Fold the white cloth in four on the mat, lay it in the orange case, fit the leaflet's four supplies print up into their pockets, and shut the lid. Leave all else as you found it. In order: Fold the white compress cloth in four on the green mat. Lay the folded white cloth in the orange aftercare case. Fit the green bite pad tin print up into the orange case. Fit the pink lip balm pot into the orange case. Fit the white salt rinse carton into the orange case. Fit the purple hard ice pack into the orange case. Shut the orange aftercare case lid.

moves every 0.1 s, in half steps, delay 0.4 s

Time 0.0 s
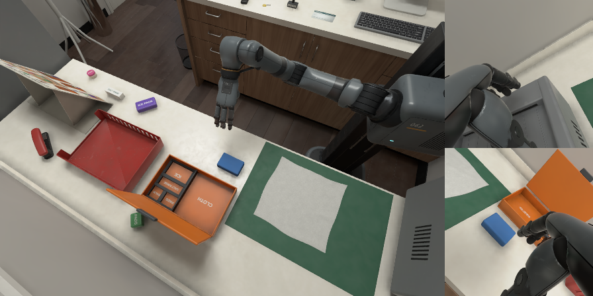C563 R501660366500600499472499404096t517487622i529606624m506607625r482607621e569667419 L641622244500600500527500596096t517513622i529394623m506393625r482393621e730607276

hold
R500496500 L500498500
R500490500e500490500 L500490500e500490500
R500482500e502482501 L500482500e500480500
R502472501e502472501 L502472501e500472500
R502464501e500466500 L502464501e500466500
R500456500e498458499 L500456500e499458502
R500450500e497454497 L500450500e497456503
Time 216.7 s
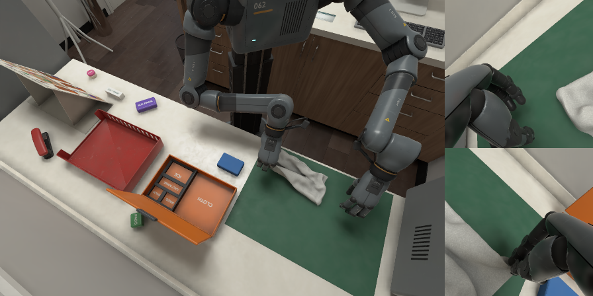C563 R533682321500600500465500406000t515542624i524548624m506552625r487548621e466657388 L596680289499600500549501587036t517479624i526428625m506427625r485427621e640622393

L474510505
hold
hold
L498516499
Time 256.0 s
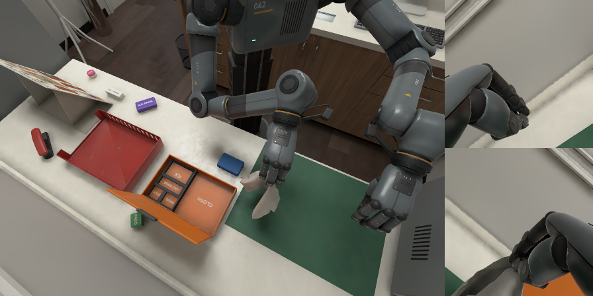C563 R527629291487592464468462413000t516547619i524552624m506556625r487548621e478646367 L575629268480592467547538580000t516460623i524449625m506450624r487448621e634612381

hold
hold
Lt501498499
hold
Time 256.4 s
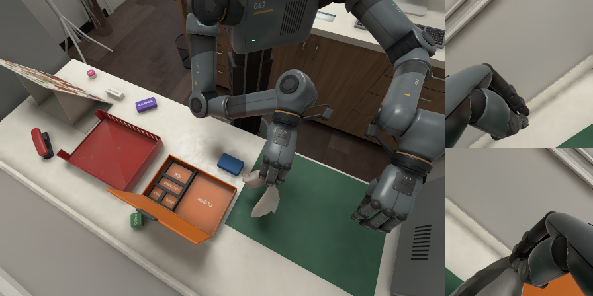C563 R527629291487592464468462413000t516547619i524552624m506556625r487548621e478646367 L575629268480592467547538580000t516460623i524449625m506450624r487448621e634612381

L511506505t501500500i500499500m500497500r500498500
L528516510502498499500t500508501i501491501m500488501r499491500
L547528516505498497500t500517501i502482501m500482502r498480501
L562538522505498497500t500518501i502482500m500481500r499484500
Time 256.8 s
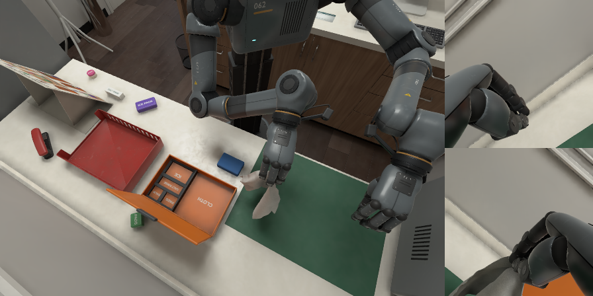C563 R527629291487592464468462413000t516547619i524552624m506556625r487548621e478646367 L575629268481592467547538580000t516460623i524449625m506450624r487448621e634612381

R517496505 L569546527507496496500i501486499r499491499
R541494510498498499500 L568550530507496496500r499495499
R561492514498494501500 L559552532509496497500e533504537
R571492515498494501500 L554558535510494495500m500499500
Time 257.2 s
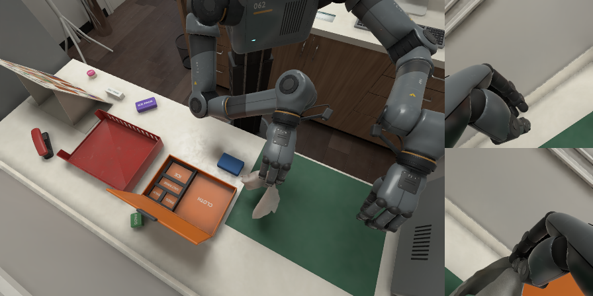C563 R527629291487592464468462413000t516547619i524552624m506556625r487548621e478646367 L584635271482594469547535581023t517473624i525434625m506434626r486432622e638614386

R575490516496494501500 L548562537510494495500
R575490516496494501500 L541568539512494495500
R574490518498494501500e545482488 L536566540512494493500
R574492518498494501500e545480490 L534568541512494493500
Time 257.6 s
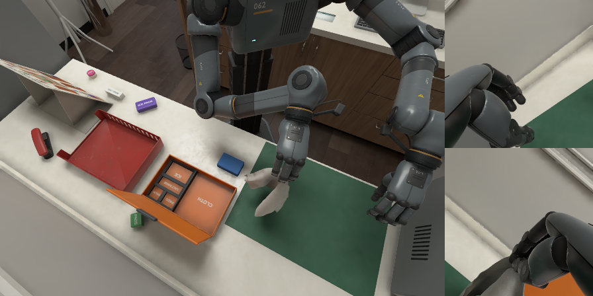C563 R536628293487592463470461413000t516547619i524552624m506556625r487548621e483645366 L596644277486596474545530584035t517479624i526427624m506428625r485428621e644615392

R575494516496494501500e546482493 L530560538510494495500
R573494515496494499500e547482497 L524548530509496497500
R553512511501494498500 L515530519507498498500
R520538502504494499500 L506512508502498499500
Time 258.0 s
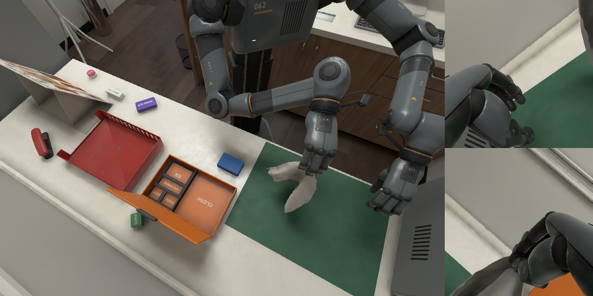C563 R553626296488591460474458413000t516547619i524552624m506556625r487548621e494642363 L605659286491598482542520588036t517479624i526427624m506427625r485428621e648618400

R491556495507496498500 L498502501
R474560490507496496500
R468560488509496497500
R468558488509496498500
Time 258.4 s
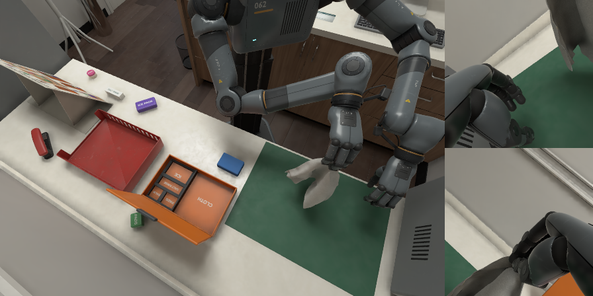C563 R566627298489591459477457412000t516547619i524552624m506556625r487548621e502639363 L610668292494599487540515591036t517479624i526427624m506427625r485428621e650620405

R469556491509498498500
R465556490509498498500e463518514
R462556489511498499500e461516513
R460554488511498497500e462516516
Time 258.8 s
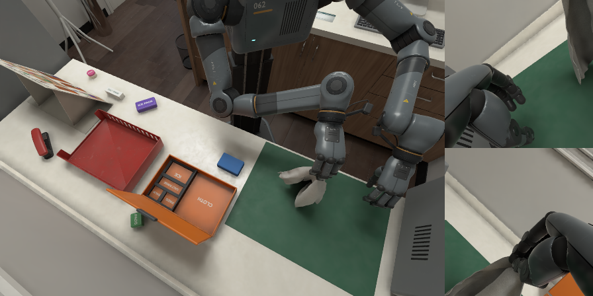C563 R561641296492593464479463409000t516547619i524552624m506556625r487548621e497645367 L609668292494599487540514591036t517479624i526427624m506427625r485428621e650620405

R462554489511496497500
R462554489511496499500
R462552489509498498500
R464550489509496498500
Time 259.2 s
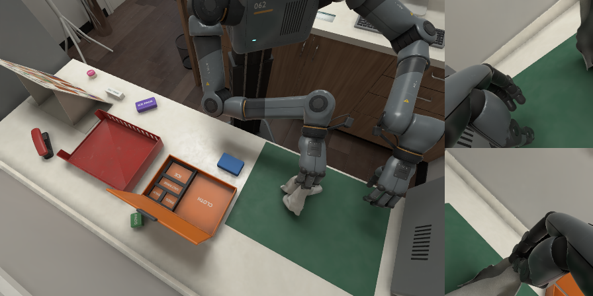C563 R553653294494596471480471406000t516547619i524552624m506556625r487548621e489649371 L609668292494599487540515591036t517479624i526427624m506427625r485428621e650620405

R463550491509496498500
R462546493509496498500
R462546493509494498500
R464546494507494498500
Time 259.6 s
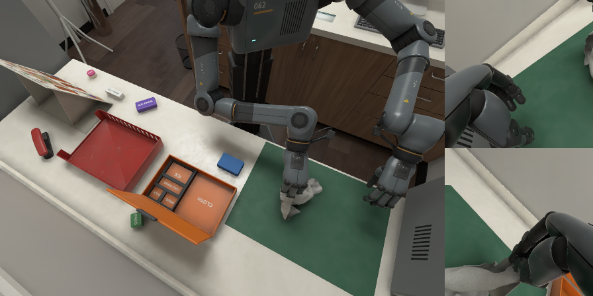C563 R544666292496598480483479404000t516547619i524552624m506556625r487548621e480653375 L609668292494599487540515591036t517479624i526427624m506427625r485428621e650620405

R466542494507496498500
R468540495506496500500e472500509
R478528496504496499500
hold
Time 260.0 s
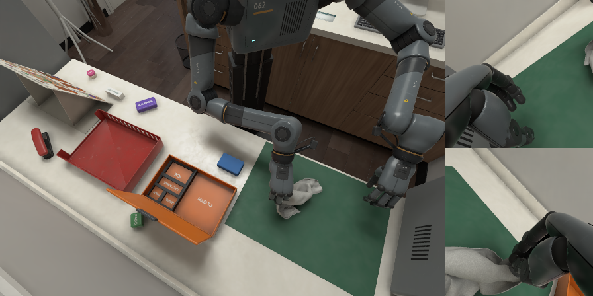C563 R537675291498599485486485402000t516547619i524552624m506556625r487548621e475654378 L609668292494599487540515591036t517479624i526427624m506427625r485428621e650620405

R498502499
hold
hold
hold
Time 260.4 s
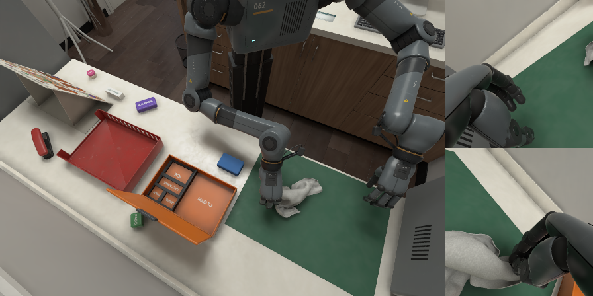C563 R531682290499599489489489401000t516547619i524552624m506556625r487548621e470654381 L609668292494599487540515591036t517479624i526427624m506427625r485428621e650620405

hold
hold
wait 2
R497498510500502500500 L482504497502502499500
R492498519500504500500 L462508493503504497500
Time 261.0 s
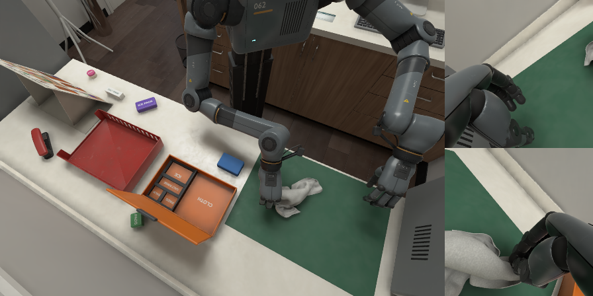C563 R531682290499599489489489401000t516547619i524552624m506556625r487548621e470654381 L609668292494599487540515591036t517479624i526427624m506427625r485428621e650620405

R489500522500504500500 L454510493503506497500
R487500521500504500500 L454510493505504497500
R489498522500506500500 L456512493504504499500
R492500521 L457510491502504499500
R494500521502504501500 L457510491503506497500
